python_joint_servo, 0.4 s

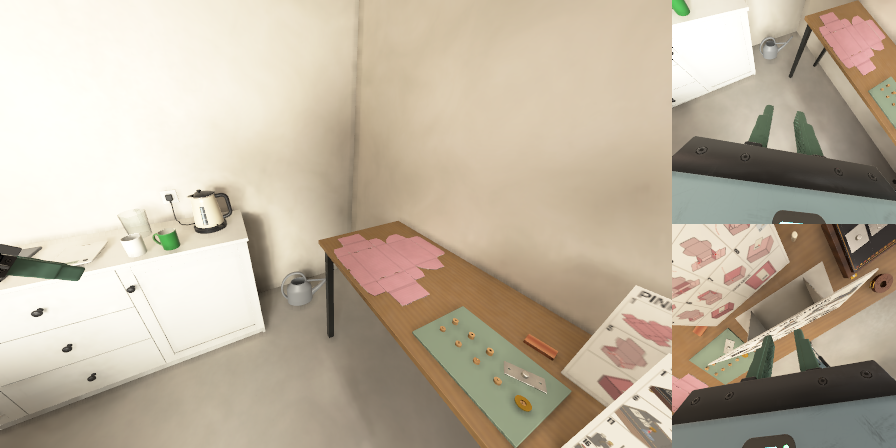R joints 72 117 -57 89 -78 99 63, 172 -705 1167, -1 1 -100, -100 -6 1, 29. L joints 117 96 -74 128 -85 76 21, 373 413 1253, 66 -16 -73, -23 -97 1, 30. Torso joints 509. Base. Camera 115 1 1464, 89 2 -45, 2 -100 0
right.servo_j([1.263, 2.036, -0.990, 1.556, -1.359, 1.728, 1.107])
right.gripper.move(0.029)
left.servo_j([2.045, 1.679, -1.295, 2.237, -1.488, 1.334, 0.371])
left.gripper.move(0.030)
torso.move(0.509)
base.move(0.000, 0.000, 0.000)

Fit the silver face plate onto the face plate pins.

right.servo_j([1.218, 1.958, -0.960, 1.820, -1.390, 1.659, 1.451])
left.servo_j([2.047, 1.679, -1.293, 2.237, -1.487, 1.336, 0.371])
